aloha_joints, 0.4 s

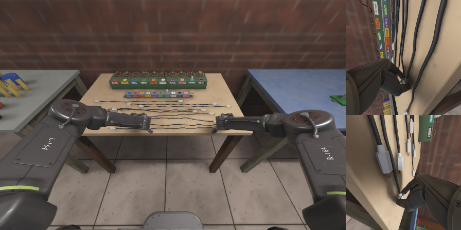R joints 80 35 -125 75 27 -65 65, 611 -359 811, 0 -71 -71, 100 0 0, 2, tips 13 29 104, 13 49 106, 5 37 58, -8 34 52, -18 33 47. L joints 83 22 -130 75 35 -72 71, 609 263 811, 0 71 -71, -100 0 0, 2, tips 13 -29 104, 13 -49 105, 6 -37 57, -9 -34 52, -18 -34 46. Torso joints 738. Base. Camera 134 0 1408, 68 1 -73, 1 -100 0
[1.440, 0.381, -2.263, 1.302, 0.612, -1.256, 1.237, 0.02, 0.013, -0.029, 0.104, 0.013, -0.049, 0.105, 0.006, -0.037, 0.057, -0.009, -0.034, 0.052, -0.018, -0.034, 0.046, 1.399, 0.617, -2.176, 1.315, 0.463, -1.130, 1.132, 0.02, 0.013, 0.029, 0.104, 0.013, 0.049, 0.106, 0.005, 0.037, 0.058, -0.008, 0.034, 0.052, -0.018, 0.033, 0.047, 0.738, 0.000, 0.000, 0.000]

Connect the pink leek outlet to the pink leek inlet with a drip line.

[1.532, 0.404, -2.248, 1.397, 0.671, -1.302, 1.244, 0.00, 0.014, -0.043, 0.099, 0.015, -0.036, 0.100, 0.006, -0.037, 0.054, -0.009, -0.034, 0.049, -0.018, -0.034, 0.044, 1.479, 0.666, -2.151, 1.427, 0.505, -1.185, 1.112, 0.00, 0.015, 0.047, 0.097, 0.017, 0.030, 0.098, 0.005, 0.037, 0.055, -0.008, 0.034, 0.049, -0.017, 0.033, 0.044, 0.737, 0.000, 0.000, 0.000]
